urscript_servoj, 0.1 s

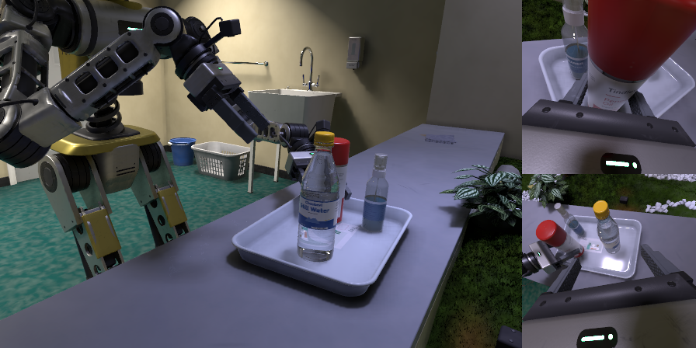R joints 42 28 -33 113 -144 85 21, 538 -113 220, 65 30 -69, 42 -91 0, 108. L joints 25 23 -35 86 -142 31 -6, 594 87 62, 75 -50 -43, -55 -83 0, 65. Torso joints 386. Camera 890 -602 321, -54 79 -28, 82 58 3
servoj([0.7320, 0.4847, -0.5741, 1.9784, -2.5139, 1.4768, 0.3707]) # right
rq_move(6) # right
servoj([0.4397, 0.3989, -0.6127, 1.5049, -2.4772, 0.5428, -0.1116]) # left
rq_move(103) # left
set_torso([0.386])

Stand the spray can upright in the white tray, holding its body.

servoj([0.4391, 0.3980, -0.6152, 1.4974, -2.4743, 0.5345, -0.1165]) # left
rq_move(41) # left
